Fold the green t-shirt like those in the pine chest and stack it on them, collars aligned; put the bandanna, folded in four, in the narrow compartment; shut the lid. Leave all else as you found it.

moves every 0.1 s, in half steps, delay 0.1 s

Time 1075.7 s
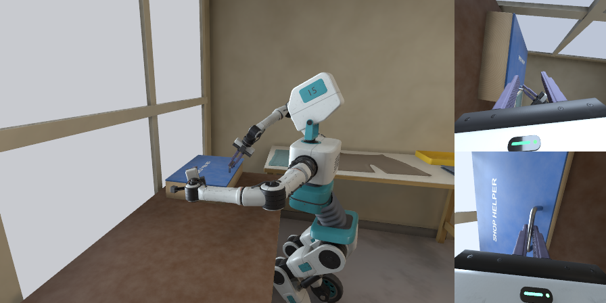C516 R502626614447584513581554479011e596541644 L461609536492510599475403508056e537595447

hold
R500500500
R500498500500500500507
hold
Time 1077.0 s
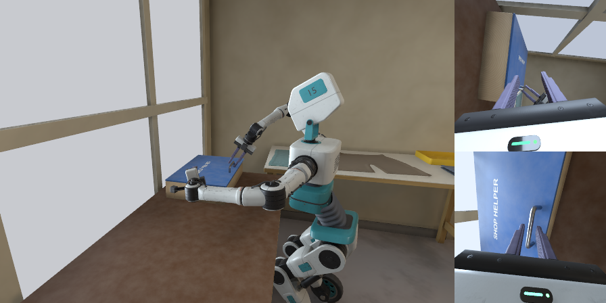C516 R505622614448585513582553479028e598540645 L460609536492510599475403508064e537595447

R541454493499494486500
R542458497500492482540 L500500500500500500509
R547460500500492482540
R552460505498492484540 L500500500500500500510
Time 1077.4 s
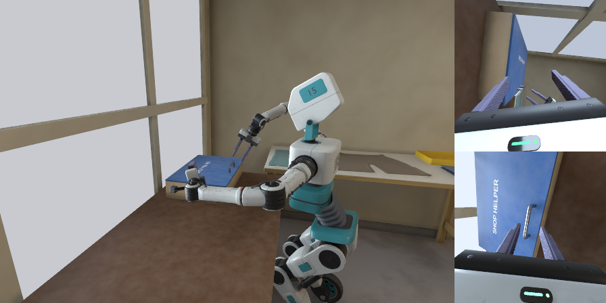C516 R514611612456589511587545482060e604537647 L460609536492510599475403508109e537595447

R557462508498492484524
R562464511500492482528 L500500500500500500509
R566464512500492482500
R551472509499494486500
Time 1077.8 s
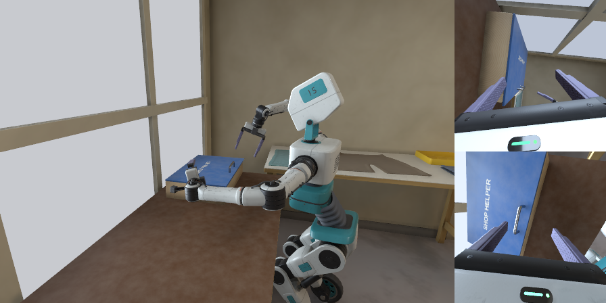C516 R526603614467594508593534488124e610536652 L460609536492510599475403508128e537595447

R524488505
R504498501
hold
hold
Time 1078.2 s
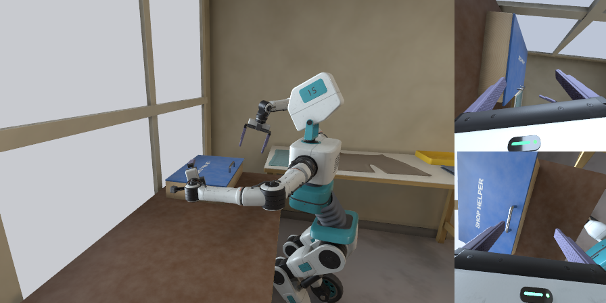C516 R533599615473596506596528490128e613536654 L460609536492510599475403508128e537595447

hold
hold
R498500500
hold
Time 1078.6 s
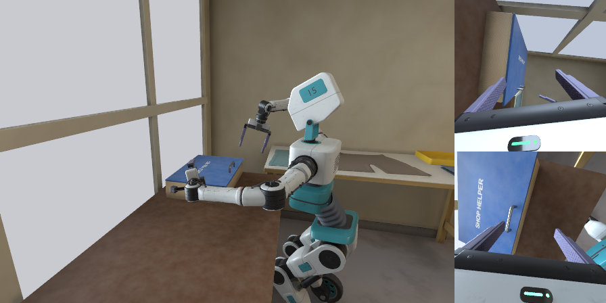C516 R533599615473596506596528490128e613536654 L460609536492510599475403508128e537595447

hold
hold
hold
hold
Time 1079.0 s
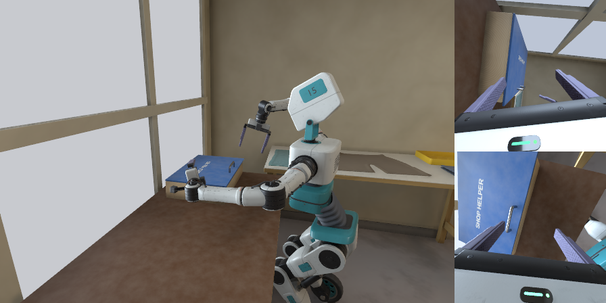C516 R533599615473596506596528490128e613536654 L460609536492510599475403508128e537595447

done
